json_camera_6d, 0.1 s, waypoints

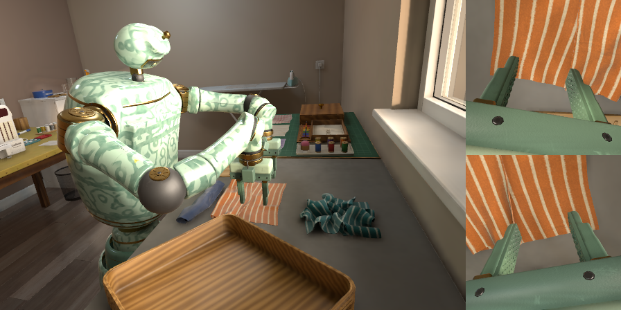R 59 126 852, 9 92 38, 95 3 -30, 55. L 105 64 1020, 6 96 28, -95 -3 31, 56. Base. Camera 454, -8 -94 -33
{"right": {"position": [0.059, 0.126, 0.852], "rotation": [0.288, -0.386, 0.876, 0.953, 0.029, -0.301], "gripper": 0.055}, "left": {"position": [0.105, 0.064, 1.020], "rotation": [-0.302, 0.283, -0.910, -0.952, -0.030, 0.306], "gripper": 0.056}, "base": [0.000, 0.000, 0.000]}

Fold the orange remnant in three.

{"right": {"position": [0.077, 0.131, 0.836], "rotation": [0.295, -0.399, 0.868, 0.952, 0.044, -0.303], "gripper": 0.044}, "left": {"position": [0.128, 0.062, 1.024], "rotation": [-0.293, 0.269, -0.917, -0.955, -0.039, 0.293], "gripper": 0.044}, "base": [0.000, 0.000, 0.000]}
